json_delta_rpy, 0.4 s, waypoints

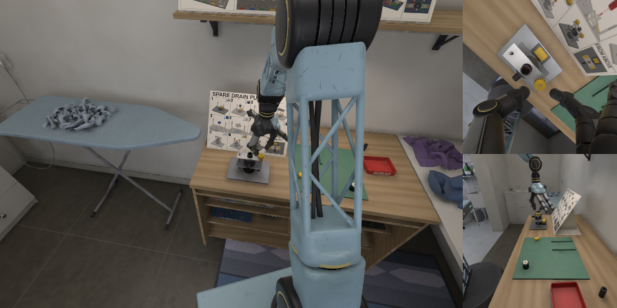R 665 -114 964, 0 0 -100, 37 -93 0, 38, tips 0 -32 176, 30 125 157, 0 29 178, -30 125 157. Camera 19 184 1638, 68 -17 -71, -24 -97 0

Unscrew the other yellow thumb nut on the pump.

{"arm": {"position": {"x": 1.9, "y": 0.2, "z": -33.4}, "rotation": {"roll": 0.0, "pitch": -0.1, "yaw": -0.6}, "thumb": {"thumb_x": 0.0, "thumb_y": -0.4, "thumb_z": -0.6}, "index": {"index_x": 0.0, "index_y": 0.1, "index_z": -0.2}, "middle": {"middle_x": 0.0, "middle_y": 0.2, "middle_z": 0.4}, "ring": {"ring_x": 0.0, "ring_y": 0.0, "ring_z": -0.2}}}
